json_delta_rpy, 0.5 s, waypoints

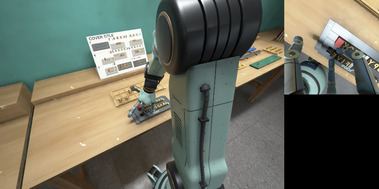R 282 -186 48, 7 18 -98, -35 -91 -19, 74, tips 0 -87 145, 22 10 147, -20 11 146. Base. Camera 28 145 577, 45 -57 -69, -78 -62 0

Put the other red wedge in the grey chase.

{"arm": {"position": {"x": 24.1, "y": -78.9, "z": 38.3}, "rotation": {"roll": -0.1, "pitch": 0.1, "yaw": -0.7}, "grip": 0.53, "thumb": {"thumb_x": 0.0, "thumb_y": -0.2, "thumb_z": -0.1}, "index": {"index_x": -0.4, "index_y": 1.2, "index_z": 0.2}, "middle": {"middle_x": -1.0, "middle_y": 1.0, "middle_z": 0.0}}}
